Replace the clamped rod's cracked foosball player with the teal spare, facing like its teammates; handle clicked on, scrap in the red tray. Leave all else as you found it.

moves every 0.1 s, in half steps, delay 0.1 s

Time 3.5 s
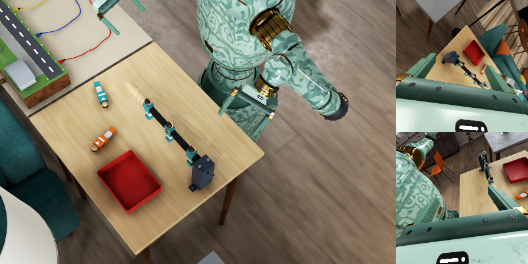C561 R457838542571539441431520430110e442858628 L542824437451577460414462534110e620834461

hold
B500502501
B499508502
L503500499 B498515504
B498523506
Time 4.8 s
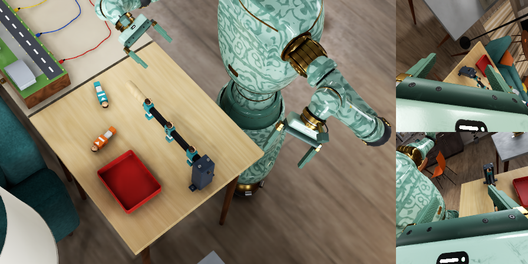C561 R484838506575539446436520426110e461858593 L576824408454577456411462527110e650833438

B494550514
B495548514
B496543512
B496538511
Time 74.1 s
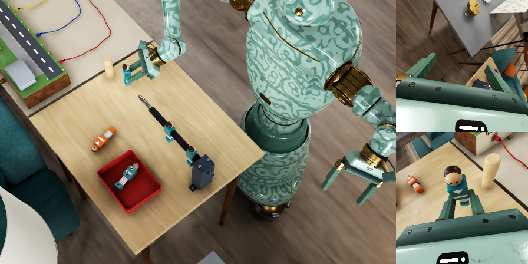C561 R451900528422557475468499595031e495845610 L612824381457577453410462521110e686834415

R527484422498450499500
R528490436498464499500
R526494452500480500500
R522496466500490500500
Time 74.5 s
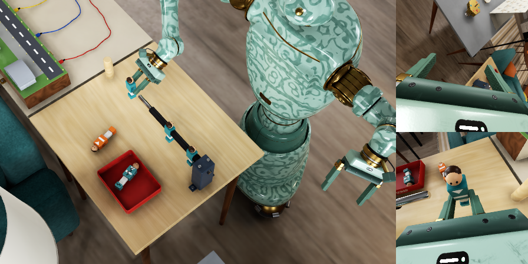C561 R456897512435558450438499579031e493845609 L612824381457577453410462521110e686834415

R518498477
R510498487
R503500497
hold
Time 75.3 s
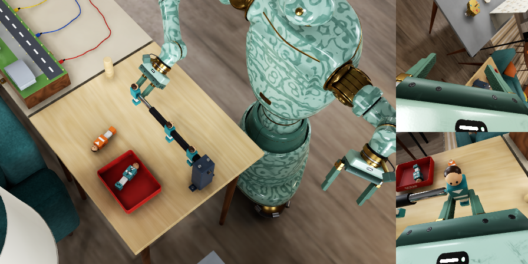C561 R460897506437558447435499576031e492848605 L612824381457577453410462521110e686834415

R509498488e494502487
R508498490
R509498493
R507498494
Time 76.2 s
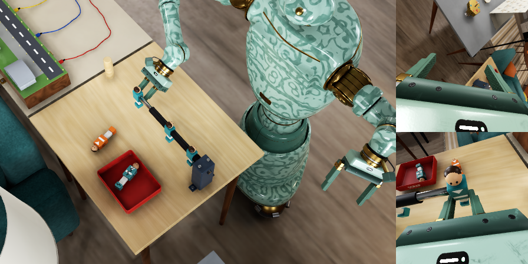C561 R462897503437558447435499576031e491849602 L612824381457577453410462521110e686833415

R527498470
R536498458
R536498458
R529498466
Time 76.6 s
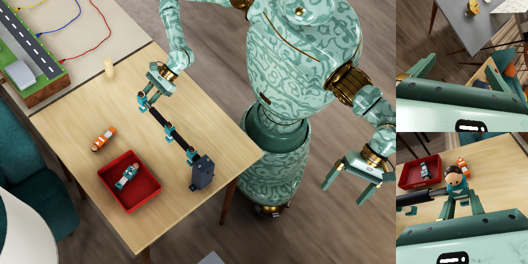C561 R467897497437558447435499576031e490854596 L612824381457577453410462521110e686833415

R520498478
R515498484
R508498490
R503498497
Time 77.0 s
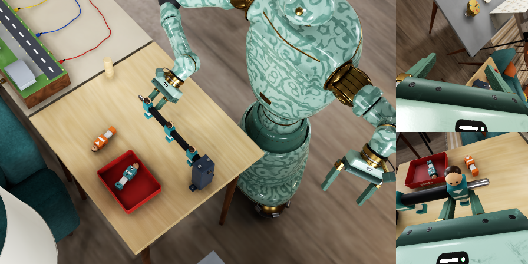C561 R472897491437558447435499576031e489859590 L612824381457577453410462521110e686833415

hold
hold
R500498500500500500521
hold
hold
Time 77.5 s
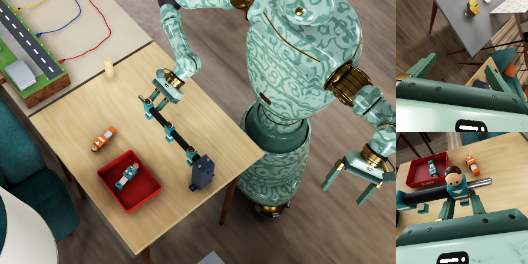C561 R473897491437558447435499576048e489859590 L612824381457577453410462521110e686833415

R501500503
R506496507
R513488512
R520480525500502500505
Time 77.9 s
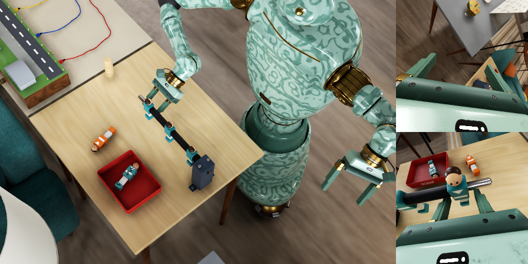C561 R473896491438558447435499576052e490859590 L612824381457577453410462521110e686833415

R528474543500506500500
R519480566500514500506
R494496590500524500500
R470512602500532500500
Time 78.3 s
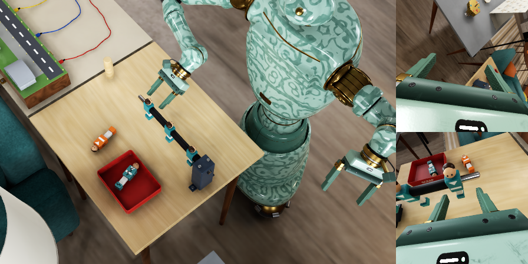C561 R477892500435558451439499579062e491856596 L612824381457577453410462521110e686833415

R454518604500536500500
R441520599500538500500
R432520594502540501500
R423518585502540501500
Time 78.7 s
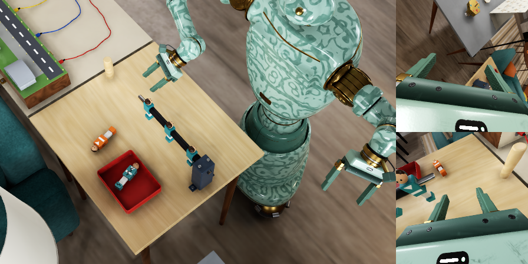C561 R468895522425558468461500592062e495849609 L612824381457577453410462521110e686834415

R417518579500540500500
R414518569500538500500
R417516557502534501500
R430512541502526501500
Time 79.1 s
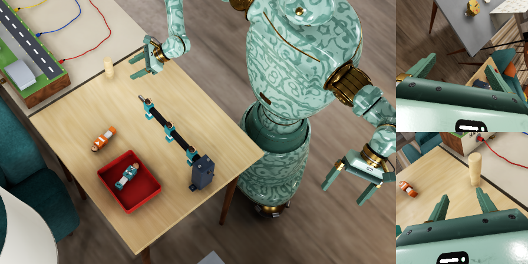C561 R451899538419558491488499599062e496845612 L612824381457577453410462521110e686834415

R454508525500516500500
R475502514500510500500
R491500505
hold
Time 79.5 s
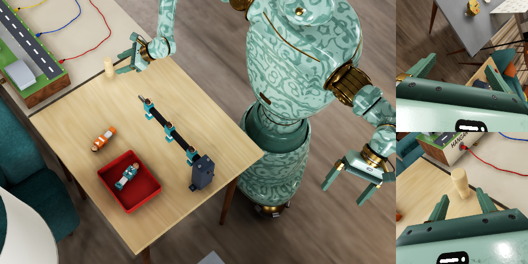C561 R440902545418558503503499600062e495846611 L612824381457577453410462521110e686833415

R500500500
hold
R497502501e496494499
R491506501
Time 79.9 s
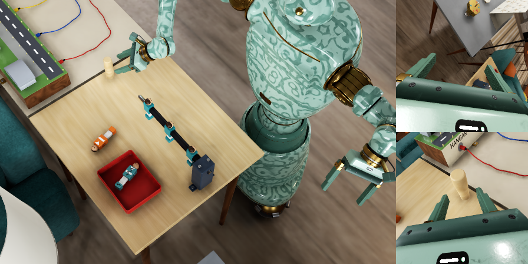C561 R439902545418558503503499600062e495846611 L612824381457577453410462521110e686833415

R478514502
R467524502
R462528502500500500496
R462526502
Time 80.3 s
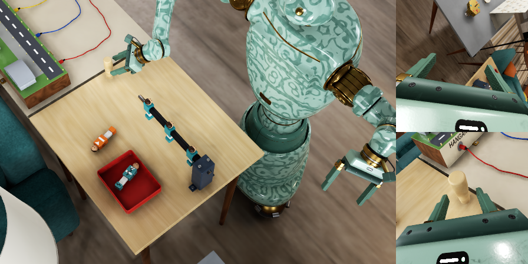C561 R434906545418557504503498600061e494847609 L612824381457577453410462521110e686834415

R467522502
R476516501
R487510501
hold
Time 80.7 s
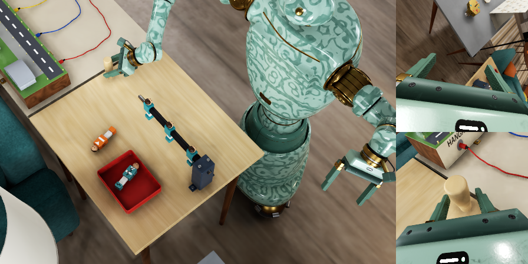C561 R427910546418557504503498600058e494849607 L612824381457577453410462521110e686834415

R500500500
R500498500499500502460
R500498500499500502460
R500500500500500500460
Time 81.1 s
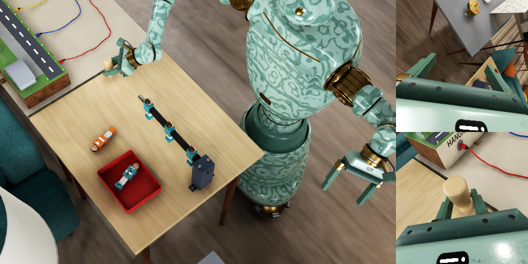C561 R427911546418557503503498600033e494850606 L612824381457577453410462521110e686834415

hold
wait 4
R500488500
R503474499497500497500
R508462490487500488500
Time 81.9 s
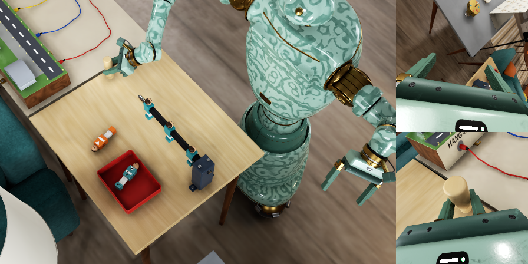C561 R427909545418557503503499600033e494849607 L612824381457577453410462521110e686834415

R514460482476500480500
R521468470466500471500
R526482463458502464500
R528488462455502461500
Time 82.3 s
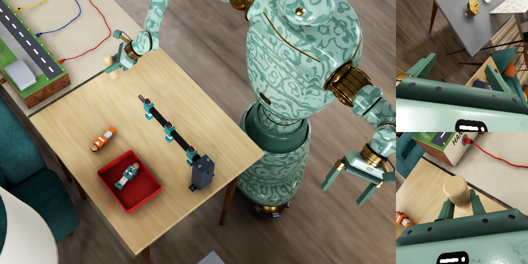C561 R431902541429570491505517598033e494843610 L612824381457577453410462521110e686834415

R528488462455500461500
R529488460455500461500
R529488460455502461500
R529486460455502461500
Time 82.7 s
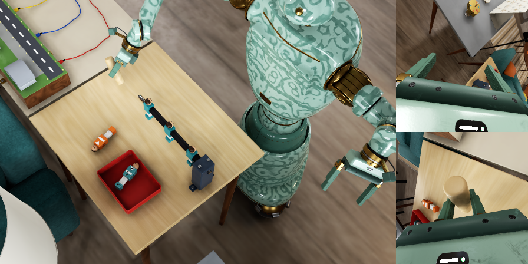C561 R437900532451581467515545588033e495839613 L612824381457577453410462521110e686834415

R529484460455502461500
R529482460455500461500
R528482462455500463500
R528482462455502463500
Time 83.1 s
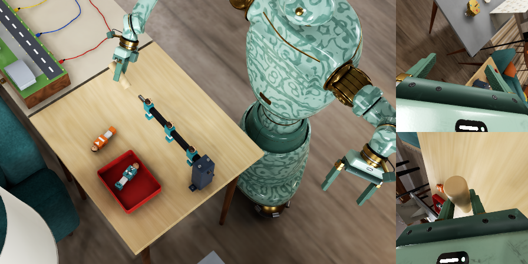C561 R443897523474577441532564570033e496837614 L612824381457577453410462521110e686834415

R528482462457502463500
R529482460465502469500
R531486461475502477500
R529492466486500488500
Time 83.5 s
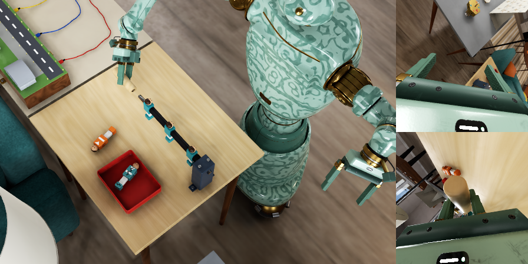C561 R449893515490562422550571550033e496839614 L612824381457577453410462521110e686834415

R523496475
R512498486
hold
R502500501498500499500
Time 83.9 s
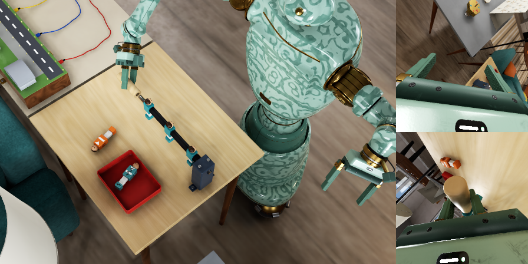C561 R453893510492559419553571547033e495841613 L612824381457577453410462521110e686834415

hold
R501500503500500500500
R500498500
R503498497
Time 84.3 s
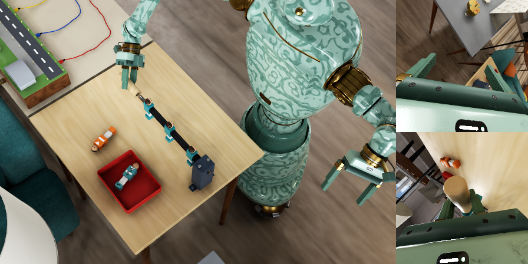C561 R453893511492558419553571546033e496841613 L612824381457577453410462521110e686834415

R507498492
R510498491
R510498491
R508500490
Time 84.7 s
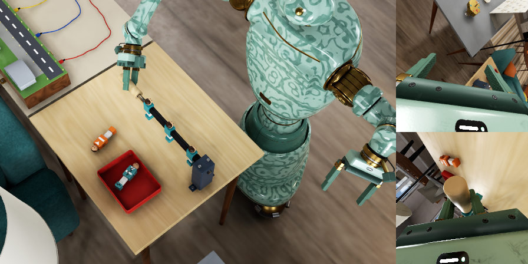C561 R454893509492558419553571546033e495841613 L612824381457577453410462521110e686834415

R508500490
hold
hold
R500498500
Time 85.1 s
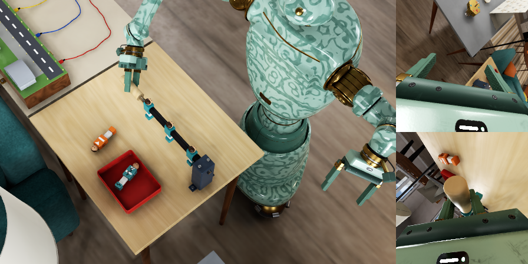C561 R455893507492558419553571546033e495841612 L612824381457577453410462521110e686834415

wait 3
R508498490
R516498483e496500494
R520500476e493498491
R520500476
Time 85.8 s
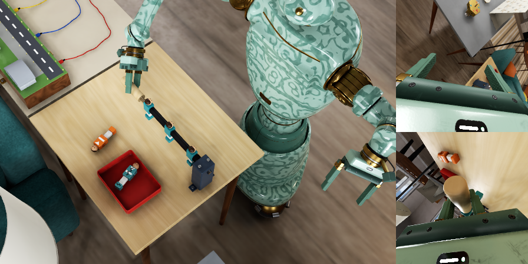C561 R457893505492558419553571546033e494842611 L612824381457577453410462521110e686833415

R519498480
R516498483
R514498486
R515500484
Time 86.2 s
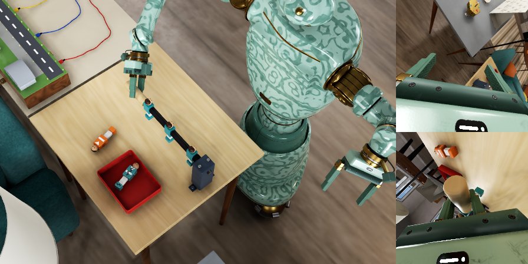C561 R460893501492558419553571546033e493842610 L612824381457577453410462521110e686833415

R515500484
R514500486
hold
hold
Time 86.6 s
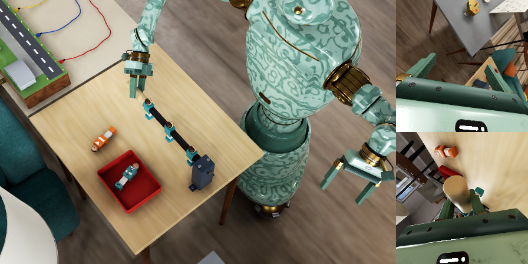C561 R461892501491559419553571546033e493842610 L611824382457577453410463521110e686833415

hold
hold
R510500491
R506500496
R503500499
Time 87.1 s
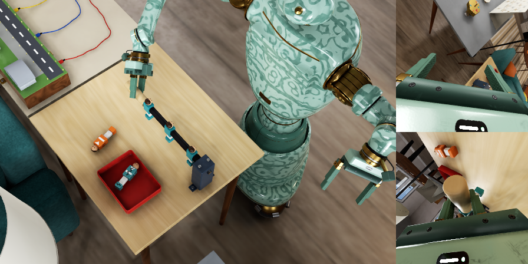C561 R461892501491559419553571546033e493842610 L612824382457577453410462521110e686833415

R499500502
R499500502500498500500
hold
hold
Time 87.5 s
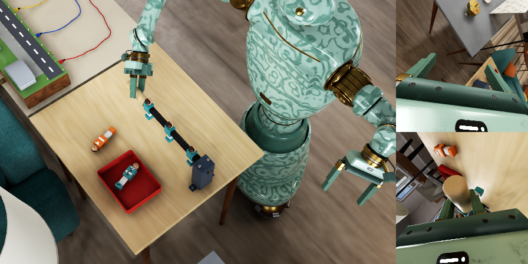C561 R461892501492558419553571546033e493842610 L612824381457577453410462521110e686833415

R499500502500500500525
hold
hold
hold
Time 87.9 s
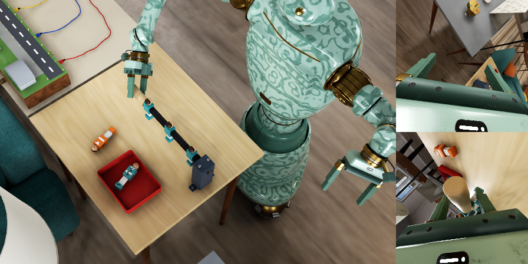C561 R461893501492558419553571546058e493842610 L612824381457577453410462521110e686833415

R499498502
R501492509
R503486520
R505474536
R504464549500500500503
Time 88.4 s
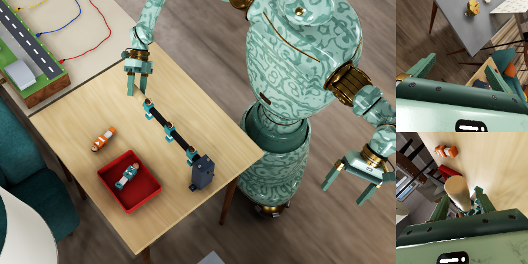C561 R461891503492558419553571546058e494840612 L612824381457577453410462521110e686833415

R506460554
R506460556
R506458556
R507462552500498500500
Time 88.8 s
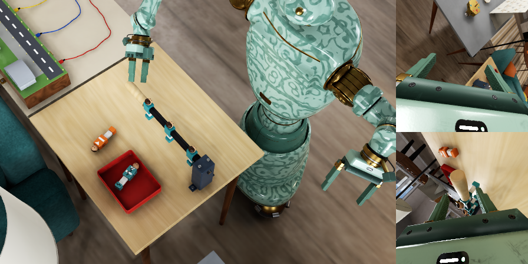C561 R462883514492558419553571546061e499830620 L612824381457577453410462521110e686833415

R504470538
R503482525
R501492513
hold
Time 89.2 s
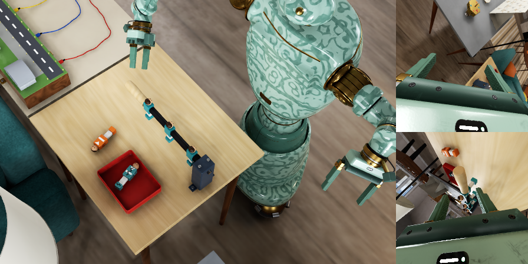C561 R462877523492558419552571547061e505822625 L612824381457577453410462521110e686833415

hold
hold
hold
hold
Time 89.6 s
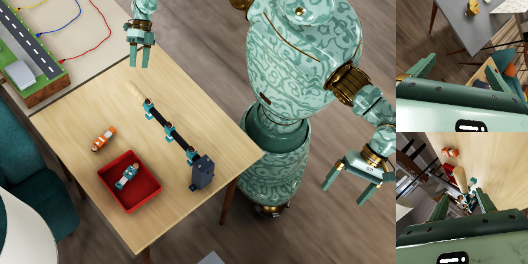C561 R463876524493558419552571547061e505821625 L612824381457577453410462521110e686833415

hold
hold
hold
hold
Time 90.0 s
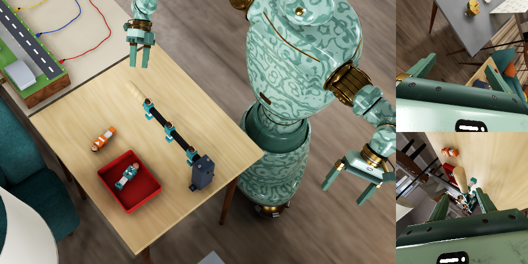C561 R462876524493558419552571547061e505821625 L612824381457577453410462521110e686833415

done
